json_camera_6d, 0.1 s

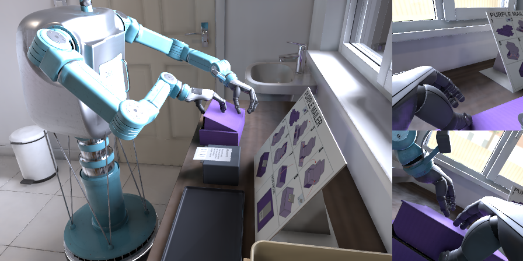R 69 -78 1205, 45 66 60, 89 -26 -38, 55, tips 16 13 125, 21 80 126, 4 86 125. L 194 -82 1219, -2 98 -20, -95 4 31, 24, tips 15 -26 125, 21 -65 125, 4 -65 125. Base. Camera 586, -4 -89 -46
{"right": {"position": [0.069, -0.078, 1.205], "rotation": [0.095, -0.705, 0.703, 0.890, -0.257, -0.377], "gripper": 0.055, "thumb": [0.016, 0.013, 0.125], "index": [0.021, 0.080, 0.126], "middle": [0.004, 0.086, 0.125]}, "left": {"position": [0.194, -0.082, 1.219], "rotation": [-0.308, -0.192, -0.932, -0.951, 0.041, 0.306], "gripper": 0.024, "thumb": [0.015, -0.026, 0.125], "index": [0.021, -0.065, 0.125], "middle": [0.004, -0.065, 0.125]}, "base": [0.000, 0.000, 0.000]}

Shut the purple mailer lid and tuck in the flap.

{"right": {"position": [0.069, -0.076, 1.206], "rotation": [0.097, -0.705, 0.703, 0.893, -0.251, -0.375], "gripper": 0.040, "thumb": [0.016, 0.019, 0.124], "index": [0.021, 0.078, 0.126], "middle": [0.004, 0.083, 0.125]}, "left": {"position": [0.194, -0.080, 1.220], "rotation": [-0.308, -0.191, -0.932, -0.951, 0.040, 0.306], "gripper": 0.026, "thumb": [0.013, -0.024, 0.125], "index": [0.021, -0.065, 0.125], "middle": [0.004, -0.064, 0.125]}, "base": [0.000, 0.000, 0.000]}
